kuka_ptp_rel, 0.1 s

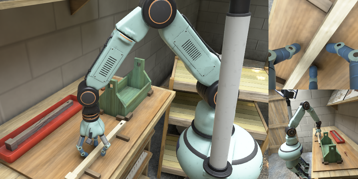R joints -35 31 111 -2 35 37, 349 274 41, -7 1 -100, 100 0 -7, 56, tips 0 -36 146, 31 18 147, -31 18 146. Torso joints 296. Base. Camera -56 798 676, 37 -79 -48, -89 -45 4

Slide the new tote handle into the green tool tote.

PTP_REL {A1 0.02, A2 0.11, A3 -0.01, A4 0.00, A5 -0.10, A6 -0.02}
GRIP(56.2)
